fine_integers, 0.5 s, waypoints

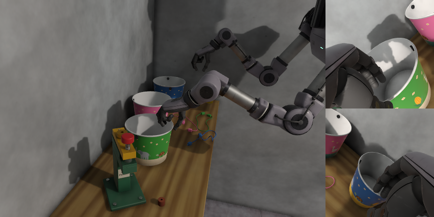R 576 -230 236, 5 7 -100, 98 19 6, 26, tips 15 27 124, 22 67 125, 5 67 125, -11 40 66, -27 38 59. L 616 354 167, 16 -3 -99, -97 20 -16, 32, tips 15 -24 124, 23 -70 125, 5 -70 125, -11 -40 66, -27 -38 59. Base. Camera 448 1215 627, 20 -89 -41, -97 -24 4
57563,-23006,23560,-19941,-24104,-1371,2555,1523,2657,12439,2229,6724,12500,500,6699,12507,-1132,4036,6648,-2703,3753,5947,61590,35417,16723,-19200,23462,-1800,3151,1511,-2369,12444,2257,-7023,12501,500,-7016,12537,-1126,-3970,6623,-2707,-3775,5943,0,0,0

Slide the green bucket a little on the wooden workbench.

57559,-23021,23567,-19949,-24113,-1374,2547,1521,2669,12436,2235,6815,12483,500,6776,12441,-1108,4038,6633,-2667,3743,5995,61469,35369,13386,-19238,23476,-1825,3127,1521,-2364,12441,2229,-7030,12499,500,-7020,12534,-1117,-3976,6618,-2671,-3762,5992,-1,-1,0
